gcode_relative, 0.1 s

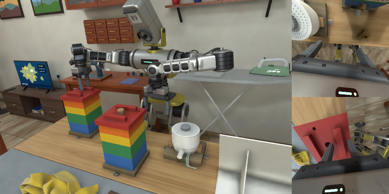R 365 -292 266, 0 0 -100, -99 -10 0, 44. L 327 148 179, 0 0 -100, -5 -100 0, 110. Base. Camera 1100 568 607, -79 -49 -38, -50 86 -7

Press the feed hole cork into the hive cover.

T1 G91 G1 X-1.6 Y5.8 Z12.4 A0.0 B0.0 C2.4 S43.5
T2 G91 G1 X-6.2 Y15.4 Z0.4
